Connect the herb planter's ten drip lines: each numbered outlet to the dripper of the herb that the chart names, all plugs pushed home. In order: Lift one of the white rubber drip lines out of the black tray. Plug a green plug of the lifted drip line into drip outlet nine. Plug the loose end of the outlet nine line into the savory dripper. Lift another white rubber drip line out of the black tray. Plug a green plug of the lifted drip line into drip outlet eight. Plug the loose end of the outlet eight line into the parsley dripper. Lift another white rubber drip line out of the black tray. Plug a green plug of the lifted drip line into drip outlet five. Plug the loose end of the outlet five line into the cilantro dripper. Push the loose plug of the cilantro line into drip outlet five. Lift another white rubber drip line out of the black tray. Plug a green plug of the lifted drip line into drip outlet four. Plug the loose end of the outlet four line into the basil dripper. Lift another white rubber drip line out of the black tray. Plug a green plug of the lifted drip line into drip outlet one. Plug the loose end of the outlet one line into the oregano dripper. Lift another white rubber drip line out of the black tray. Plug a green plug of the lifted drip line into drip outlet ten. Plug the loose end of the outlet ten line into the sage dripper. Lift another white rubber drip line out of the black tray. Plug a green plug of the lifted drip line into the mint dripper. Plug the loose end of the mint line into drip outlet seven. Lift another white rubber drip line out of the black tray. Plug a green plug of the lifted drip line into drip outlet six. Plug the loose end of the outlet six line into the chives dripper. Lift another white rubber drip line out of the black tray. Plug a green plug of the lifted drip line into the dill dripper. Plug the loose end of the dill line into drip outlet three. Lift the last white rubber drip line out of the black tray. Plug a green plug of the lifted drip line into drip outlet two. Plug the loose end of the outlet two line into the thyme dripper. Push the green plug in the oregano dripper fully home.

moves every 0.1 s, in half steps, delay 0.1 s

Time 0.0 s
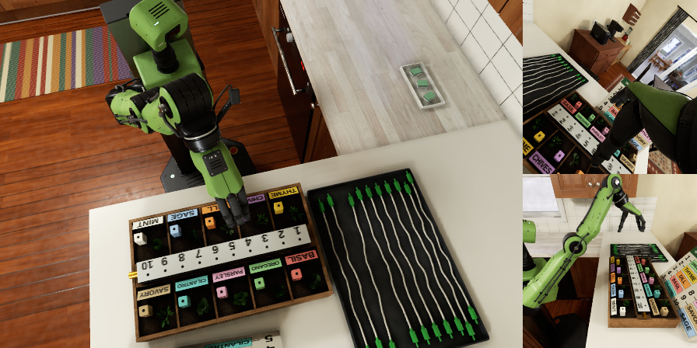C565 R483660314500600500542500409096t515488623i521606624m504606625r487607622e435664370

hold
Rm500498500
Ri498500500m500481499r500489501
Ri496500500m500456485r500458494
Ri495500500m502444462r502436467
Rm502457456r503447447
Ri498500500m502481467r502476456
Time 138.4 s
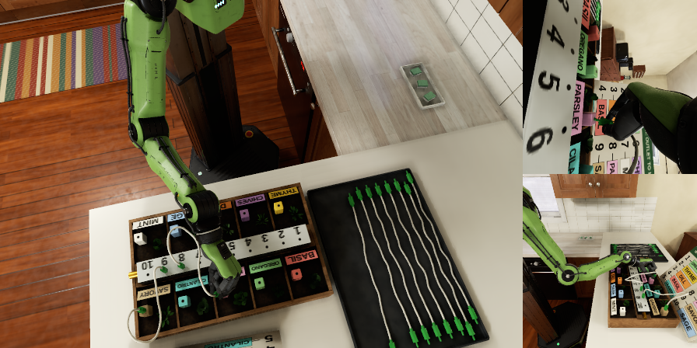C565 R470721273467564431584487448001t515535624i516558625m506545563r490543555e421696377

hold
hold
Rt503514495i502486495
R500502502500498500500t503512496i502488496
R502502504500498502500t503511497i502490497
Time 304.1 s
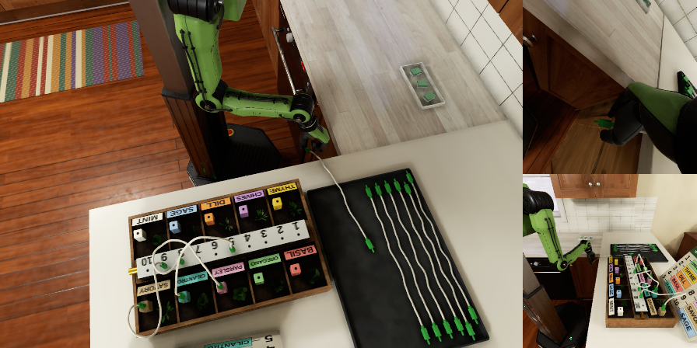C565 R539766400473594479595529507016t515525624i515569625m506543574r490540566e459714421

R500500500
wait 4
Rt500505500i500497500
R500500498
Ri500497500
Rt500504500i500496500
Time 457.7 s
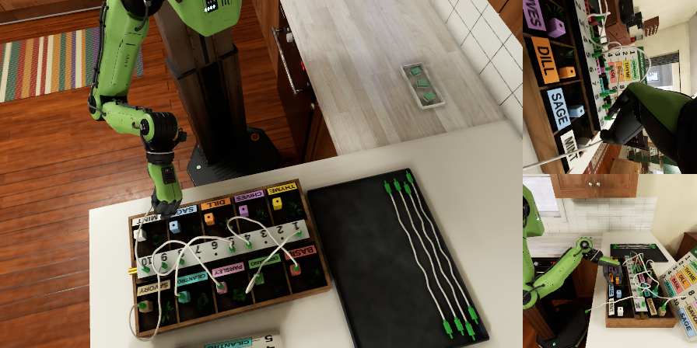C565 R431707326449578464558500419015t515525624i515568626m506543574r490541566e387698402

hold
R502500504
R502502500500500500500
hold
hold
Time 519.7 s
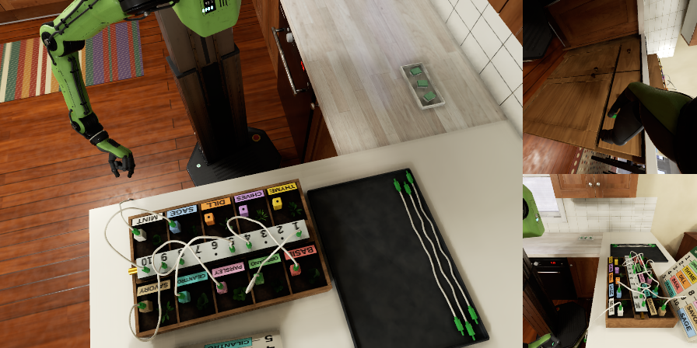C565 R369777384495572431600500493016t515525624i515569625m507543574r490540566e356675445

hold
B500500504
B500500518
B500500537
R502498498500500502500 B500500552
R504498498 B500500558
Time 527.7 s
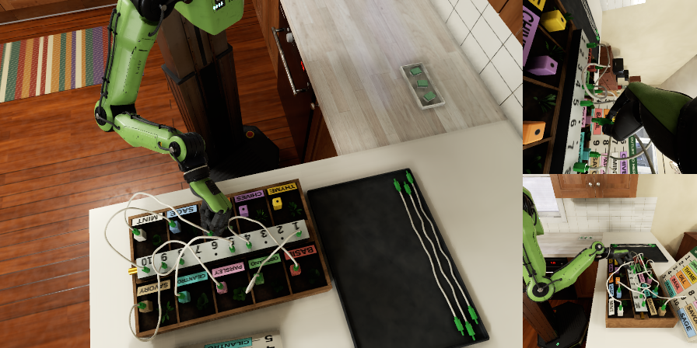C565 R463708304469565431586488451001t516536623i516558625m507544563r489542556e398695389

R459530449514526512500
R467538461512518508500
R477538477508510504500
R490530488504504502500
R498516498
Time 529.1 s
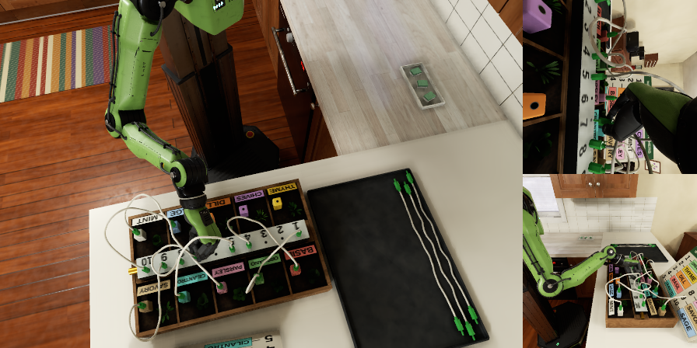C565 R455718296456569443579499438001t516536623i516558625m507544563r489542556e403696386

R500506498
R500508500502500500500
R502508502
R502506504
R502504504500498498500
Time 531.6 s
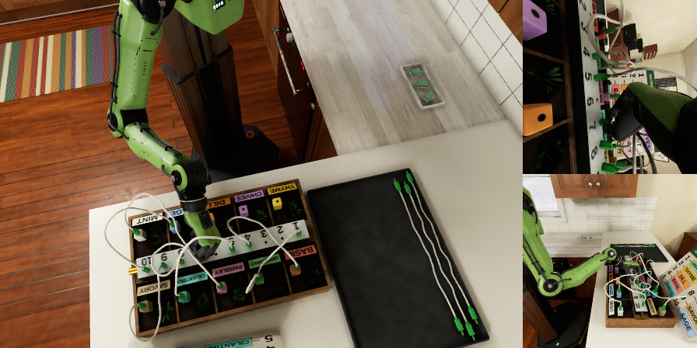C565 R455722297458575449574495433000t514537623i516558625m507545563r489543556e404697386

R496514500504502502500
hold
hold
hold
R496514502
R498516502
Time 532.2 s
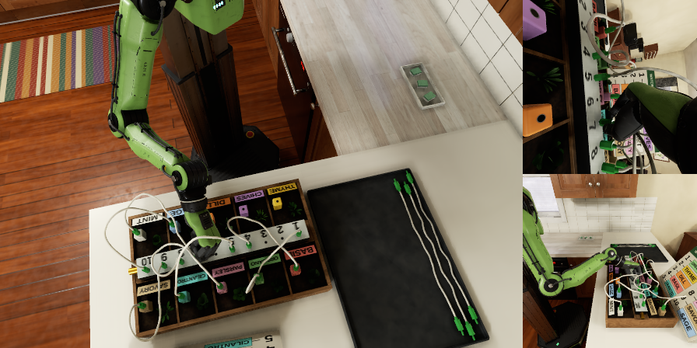C565 R455722296457575449573496432000t514537623i516558625m507545563r489543556e405697386

R496520502
R494524502504500500500t506526489m500500499
R494528502
R492528500
R492526502
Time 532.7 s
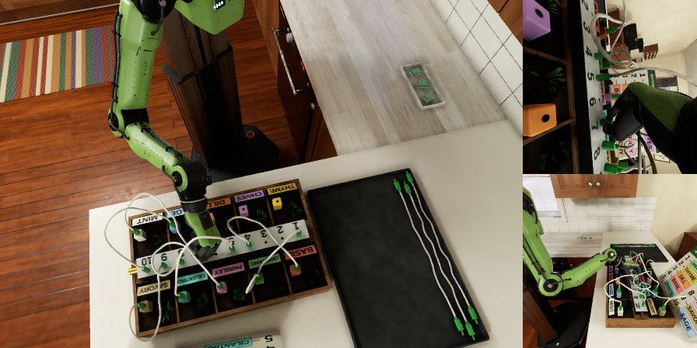C565 R455724297458575449574495433000t514537623i516558625m507545562r489543556e405697386

R490526502
R492526500t505526488i506471486
R494522500
R498510500
R500498498502502502500
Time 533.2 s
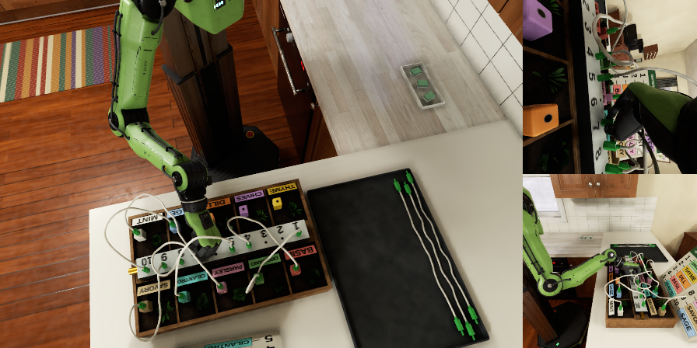C565 R455724297458575449574496432000t513538623i516559625m507545562r489543556e405698386

R500496498
R500498500
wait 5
Rt502514495i503484494
Rt500501500i500499500
Rt500498500i500501500
Rt500497500i499503500
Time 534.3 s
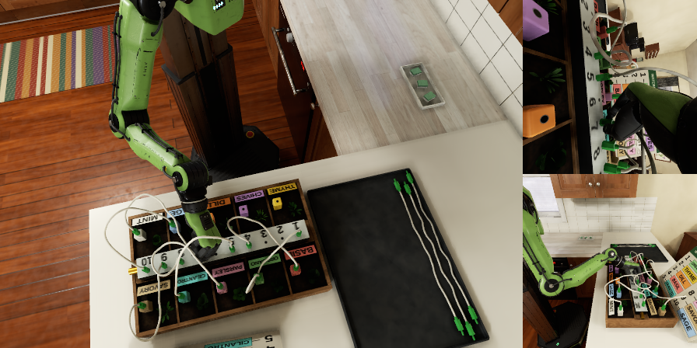C565 R455723297457575450573497432002t514536623i516560626m507545562r489543556e405697386

Rt500497499i499503499
Rt500492500i499507499m500500502r500499502
Rt501492501i500507500m500497504r500499505
Ri500505500m500499505
Rm499499508r500499505
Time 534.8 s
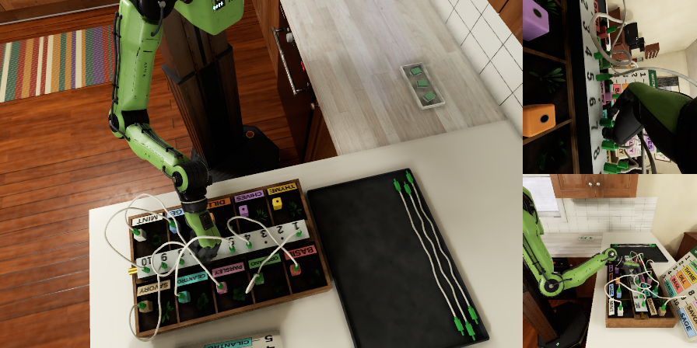C565 R455723297457575450573497432013t514528624i515568625m507544565r489542559e405697386

Rr501499505
Rm500500503r501499504
Rm500500502r501499503
R506490508m500500502
R514474518r500499501
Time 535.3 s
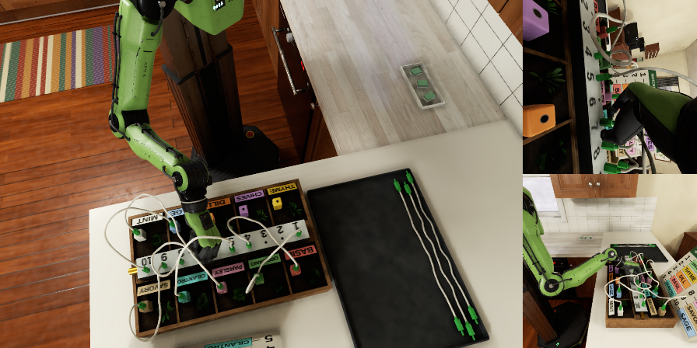C565 R455723297457575450573497432015t515526624i515569625m506543572r490541565e405698386

R519458538m500500502
R515448562502500500500
R506452584502498500500
R496464598504498500500
R488474604508500500500
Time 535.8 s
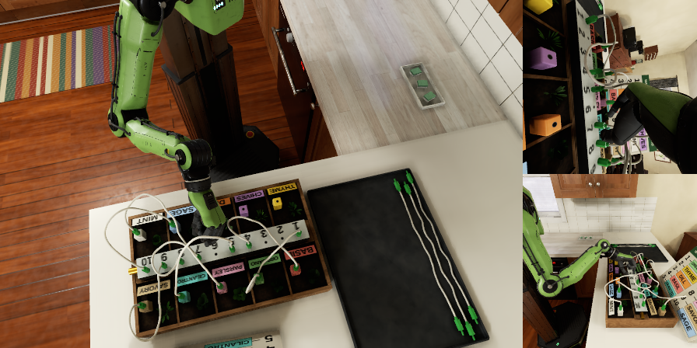C565 R458712312458576450574497433015t515526624i515569625m506543574r490540566e401698390

R484478604512504504500
R486482596518506510500
R490484584524508513500
R495486564524508513500
R497490546520506512500
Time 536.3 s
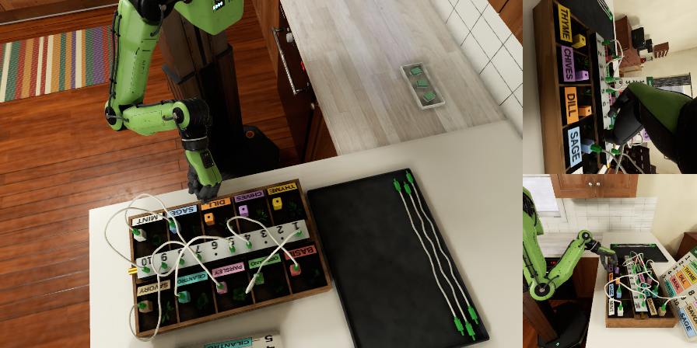C565 R455707337452580463571511431015t515526624i515569625m506543574r490540566e404702395

R499494528514504508500
hold
hold
hold
hold
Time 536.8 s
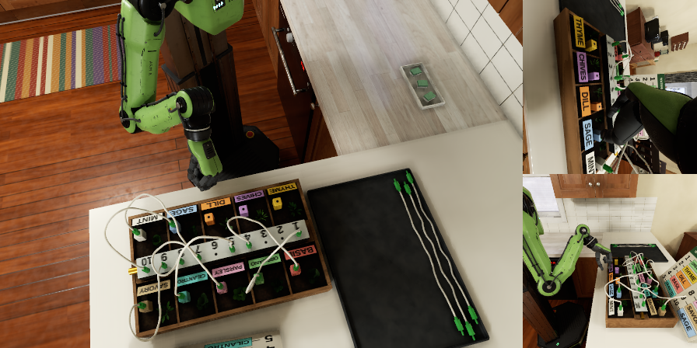C565 R455706342448580471569520430015t515526624i515569625m506543574r490540566e409703395

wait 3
R502502502
hold
R500500500500500500500
R500500500
B500500501
B500500506
B500500517
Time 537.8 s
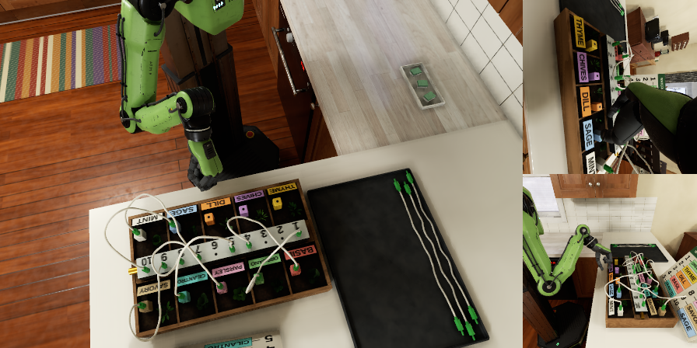C565 R455706342448580471569520431015t515526624i515569625m506543574r490540566e409703395

B500500530
B500500542
R504498500 B500500552
B500500561
B500500569
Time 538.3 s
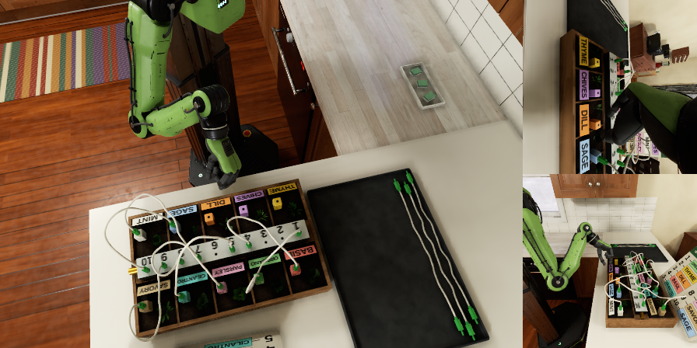C565 R473706343453581464578520441015t515526624i515569625m506543574r490540566e422704388

B500500574
R502500502 B500500578
B500500580
B500500579
B500500577
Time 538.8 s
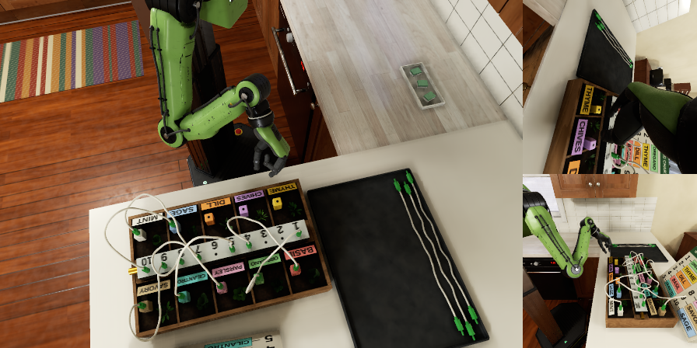C565 R507706353465581453592520465015t515526624i515569625m506543574r490540566e446704382

R500500500 B500500573
B500500567
B500500558
B500500549
R498500500 B500500539
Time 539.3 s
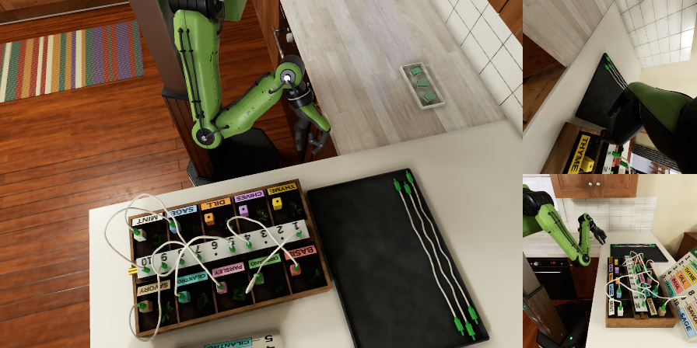C565 R534706369477581445597520488015t515526624i515569625m506543574r490540566e466704382

B500500527
B500500514
R498500500
hold
hold
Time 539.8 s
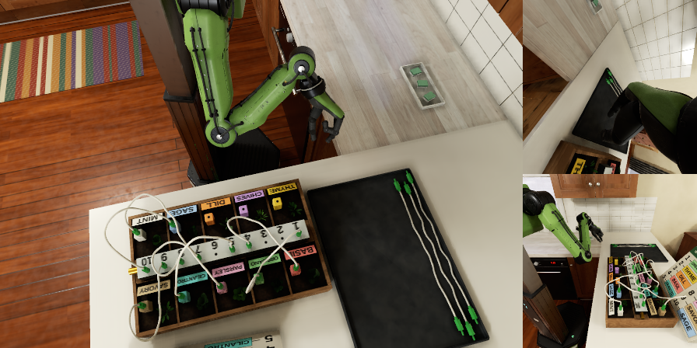C565 R540706374481580444598520495015t515526624i515569625m506543574r490540566e471703383

hold
hold
R528514491500498498500t501504500i500496500
R556530481502496496500
R577542474502494494500t501504500
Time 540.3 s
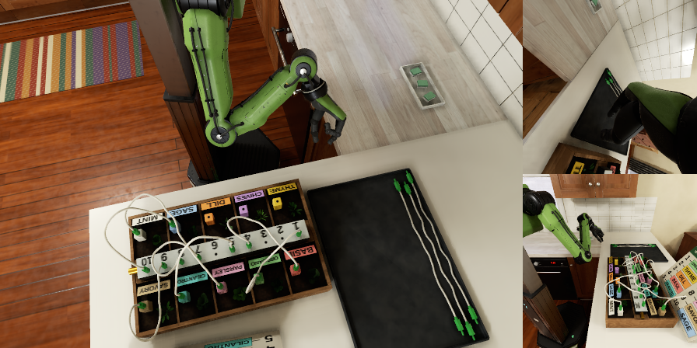C565 R545709372482581444598519496011t515528624i515566625m506543574r490540566e472704384

R587546472502492494500t500503500i500496500
R591546472500492492500t500502499i500497499
R591548472500490490500t501512497i502488497m500500498r500500498
R589550472500490490500t500501500i500498500m500501500r499500500
R587554472500492490500t501511497i502490497m500500499r500500498
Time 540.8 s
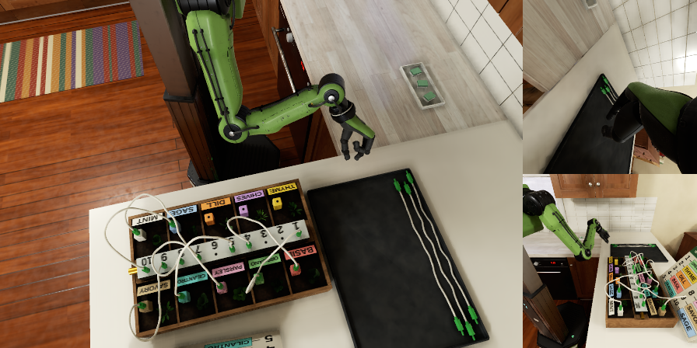C565 R568722364491582444599513503000t516537623i517557624m506543573r490540565e482705388

R589554470500492488500t499495502i499505502m500500502r500500501
R591552472500492488500t500505499i500496499m499500500r500501500
R591546472500492486500t499493502i498507502m500500501r500500502
R591542472498492486500r500500501
R587542474498492486500
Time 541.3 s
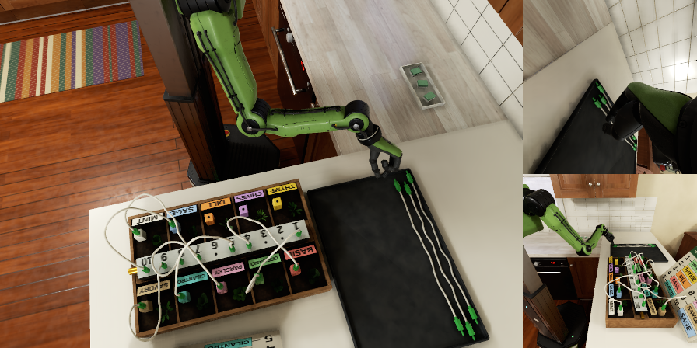C565 R592735356503582443599503510002t515534624i516560625m506544574r490540566e496702391

R578540480498492486500
R554542489498494490500
R530538493500496494500
R514524498500498496500
hold
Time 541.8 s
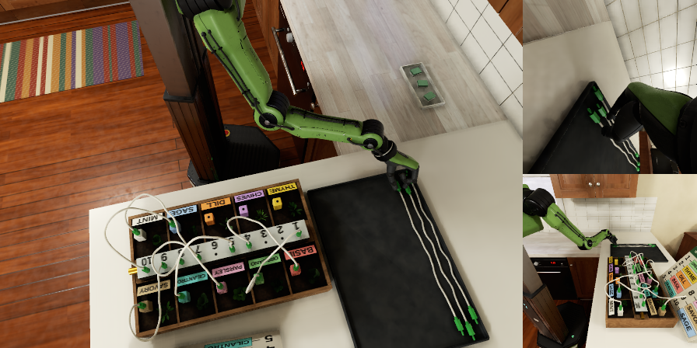C565 R605745352511582443599497514005t515532624i515562625m507544574r490540566e506699393

hold
hold
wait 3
R492508494496498500500
R486514490492494498500
R490518492
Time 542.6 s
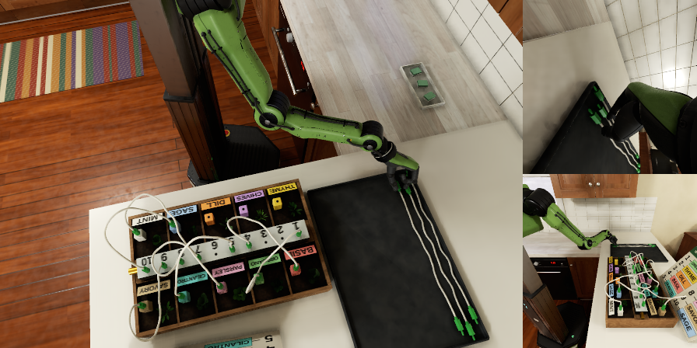C565 R604746352512580442599496515005t515532624i515562625m507544574r490540566e504699393

R500516498
R510512502
R516508504
R512510504500500502500
R506512502
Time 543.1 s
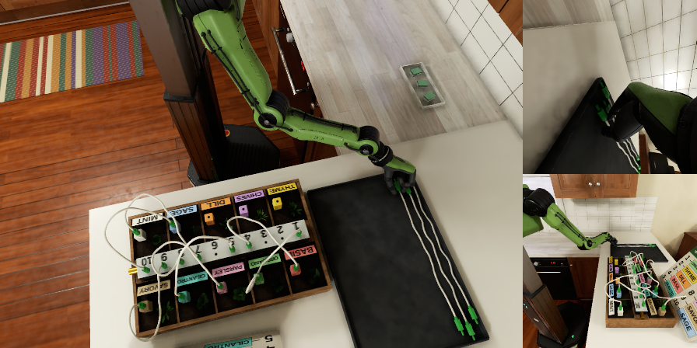C565 R606749351514580441598496517005t515532624i515562625m507544574r490540566e507698394

R502508500500500500500
hold
hold
R498502500t501504500i500497500
R498500500500500500500t501505500
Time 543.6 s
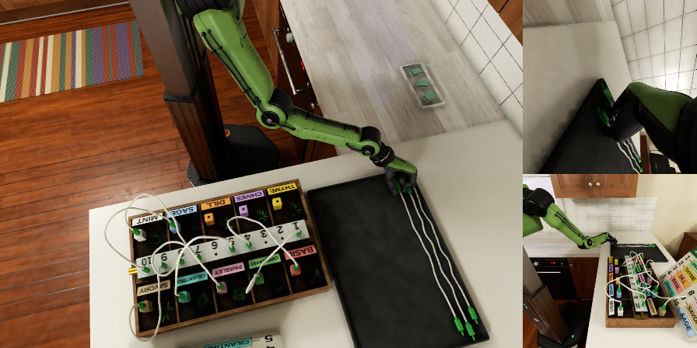C565 R606750351514580441598496517006t514532624i515562625m507544574r490540566e507698394

R498498500i500496500
Rt501504500i500496500
Rt501504500i500496500
Ri501496500
Rt501501500i500499500
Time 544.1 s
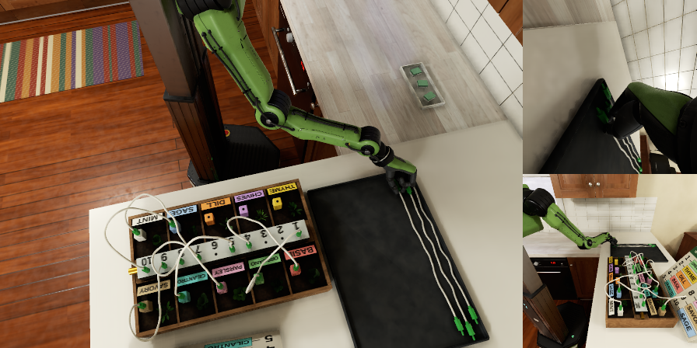C565 R606750351514580441598496517000t514538624i516557626m507543574r490540566e507698394

Rt501505499i501495499m500500499r500500499
R500496500t501507498i501493498m500500497r500500497
R502478502i501492498
R498462506t501507498m500500497r500500497
R474464521t501508498m500500497r500500497
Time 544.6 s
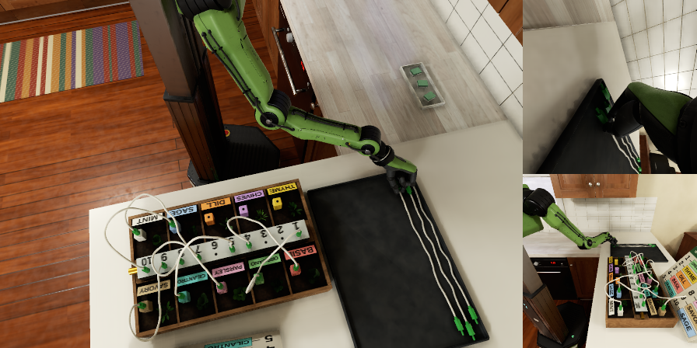C565 R606746352514580441598496517000t515538624i516555626m507544571r490540563e506699394

R447476537i501492497m500500497
R431486548502498500500t501509497i502491497m500500497r500500497
R429490550504498500500t501511497i502490497m500500497r500501497
R429496550504498502500t501512496i502489496m500500497
R431498550504496502500i501488496m500500497r500501498
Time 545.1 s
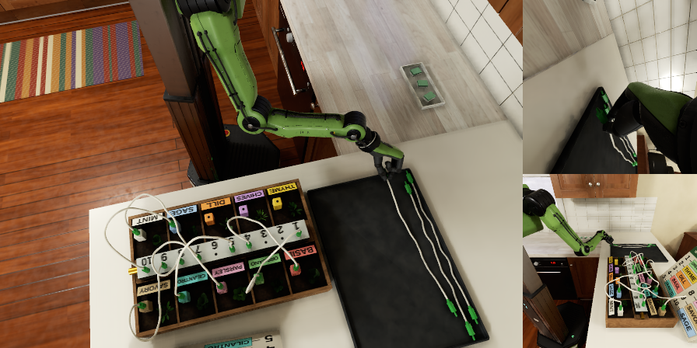C565 R591741362515581443598495519000t515539625i517555626m507544567r490541559e487707395

R431500550504496502500t502513496i502487495m500500497r500501498
R431502552504496502500m500501498
R429504552506496502500
R429506550506496502500m500501499r500501499
R431508550506494502500
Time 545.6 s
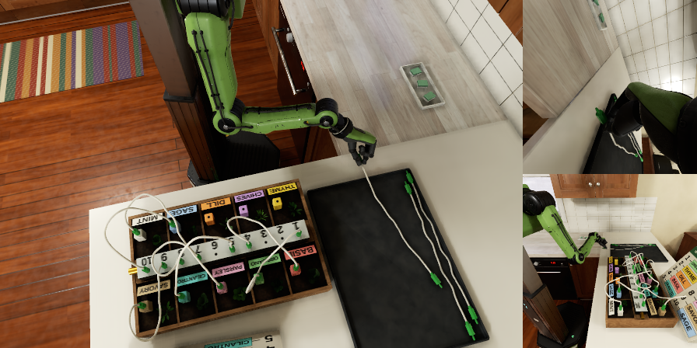C565 R573741376516583447597496522000t515539625i517555626m507545564r490542557e468710399

R431510550506494502500
R431512550506494502500
R433516548506494502500
R433524548508494502500
R435530547508494502500
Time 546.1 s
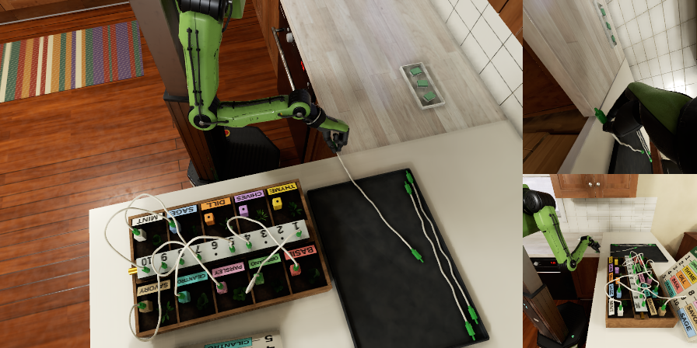C565 R555745389518586452596496527000t515539625i517555626m507545563r490543556e450710405

R439536545506494502500
R443538541506494502500
R451534533504496500500
R463526527504496500500
R478516516
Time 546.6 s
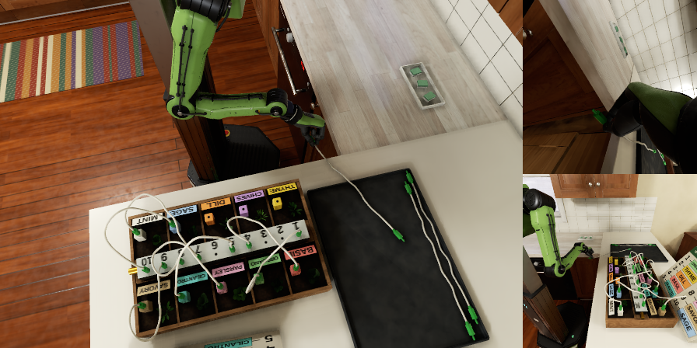C565 R541754399519588457595495532000t515539625i517555626m507545563r490543556e436707413

hold
hold
hold
Rt501510496i501489496
Rt501500498i500498498m500499504r500499504
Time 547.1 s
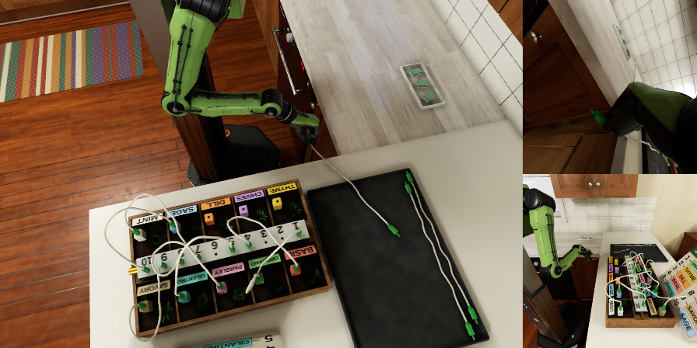C565 R539755401519589458595495532000t515539625i517555626m507545563r490543556e435707414

Rt500490499i499509499m500497506r500499505
Rt501487500i499513500m500499506r500497508
Rt500487500i498514500r500498507
Rt500493500i499507500m500500502
Rm500500502
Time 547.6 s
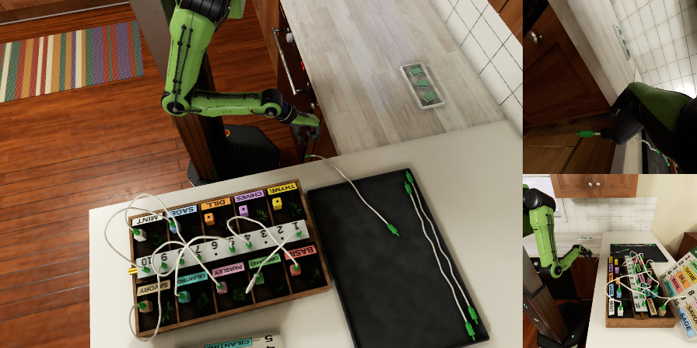C565 R539755401519589458595495532015t515526624i515569625m507543570r490540565e435707414

hold
Rm500500502
Rm499500502
R504506500500500504500m499500502
R512518498500502512500m500500502
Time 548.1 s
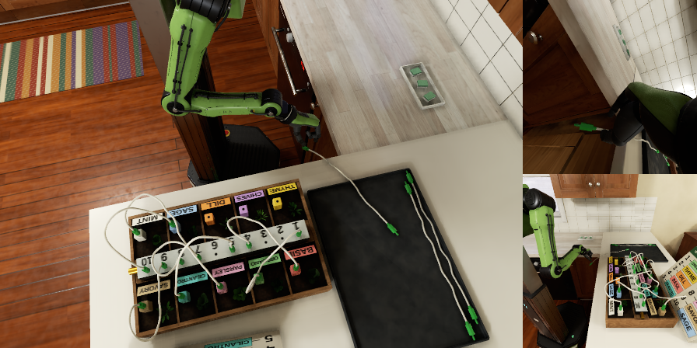C565 R539755401518589458595495532016t515525624i515569625m506543573r490540566e435707414

R520528500500502520500m500501502
R524532501501502526500
R524530505503502526500
R520522508503502524500
R516516510502500520500
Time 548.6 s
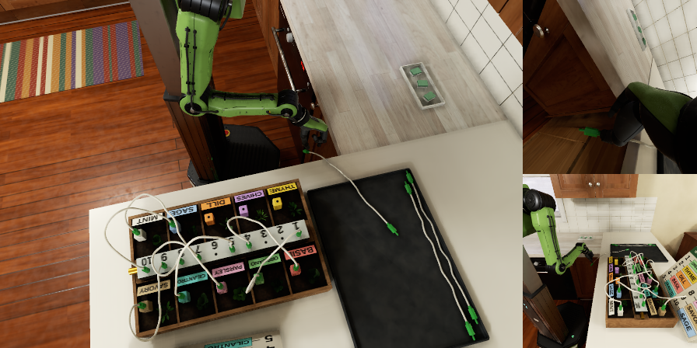C565 R544763401499591459594515530016t515525624i515569625m506544574r490540566e450712417

R514510508502498516500
R508506506502500510500
R504502504
hold
hold
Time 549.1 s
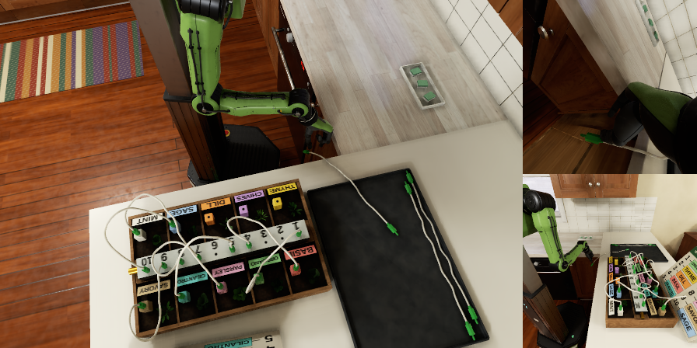C565 R545764403492592461593522531016t515525624i515569625m506544574r490540566e456713418

hold
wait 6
R498500500
hold
hold
hold
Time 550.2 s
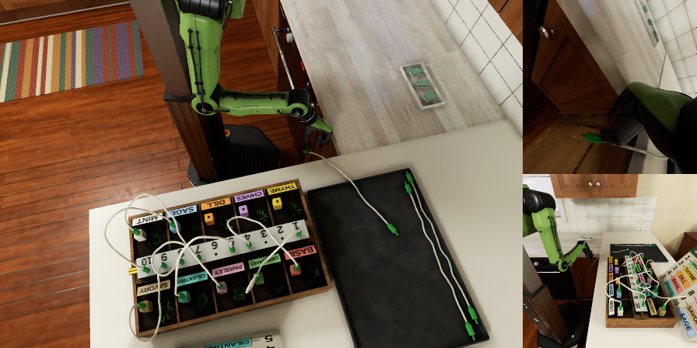C565 R545764403492592461593521531016t515525624i515569625m506544574r490540566e455713418

R494500496502504506500
R488500494502508512500
R484500492504512516500
R480502492504514516500
R480508490502512514500
